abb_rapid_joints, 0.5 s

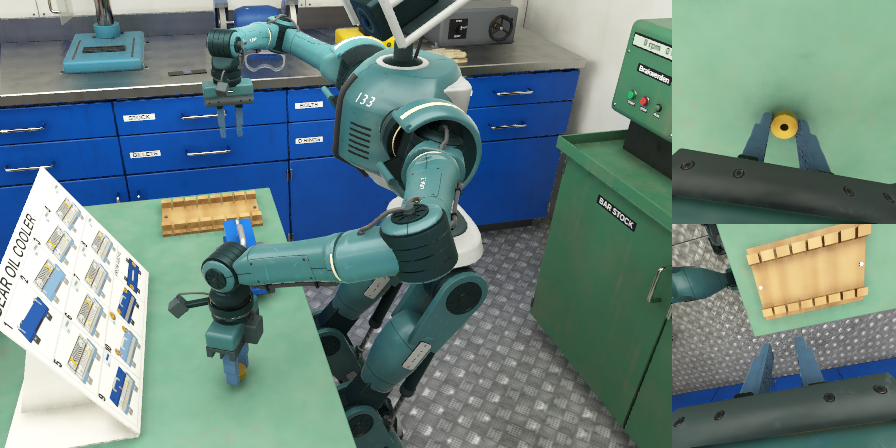R joints 102 68 -86 126 -78 99 -31, 349 -263 178, 0 0 -100, 100 1 0, 28. L joints 104 67 -123 106 -91 69 10, 419 352 12, 0 0 -100, -47 -88 0, 30. Torso joints 380. Base. Camera 457 1102 750, -22 -82 -52, -97 25 2
T_ROB_R: MoveAbsJ [101.7,67.7,-86.4,126.2,-77.6,98.9,-30.9], vmax, fine, tool0;
T_ROB_R: g_MoveTo 27.6;
T_ROB_L: MoveAbsJ [103.6,66.9,-123.1,106.4,-90.9,69.0,10.2], vmax, fine, tool0;
T_ROB_L: g_MoveTo 30.5;
Set_torso [379.6];
Set_base [0.0,0.0,0.0];

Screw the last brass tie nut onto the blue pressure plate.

T_ROB_L: MoveAbsJ [113.6,61.9,-118.0,114.2,-83.2,79.4,43.0], vmax, fine, tool0;
T_ROB_L: g_MoveTo 1.3;
Set_base [-0.1,0.0,0.0];
